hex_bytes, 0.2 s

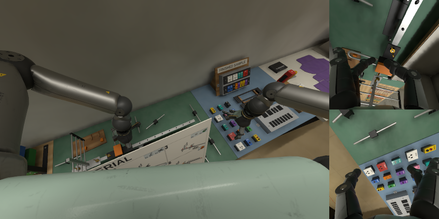R 400 674 289, -1 100 0, -9 0 100, 111, tips 0 -66 146, 23 101 131, 0 63 147, -23 103 129. L -220 676 199, -21 98 -7, 62 7 -78, 18, tips 0 8 138, 23 -93 137, 0 -28 146, -23 -103 129. Base. Camera 847, 0 85 52, 100 0 0

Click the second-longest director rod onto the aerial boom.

8587D684C7F58036323F780083480C80080080080079E80080080080077D75F7387597E152AB1F800873819800800800800800800800800800800800800
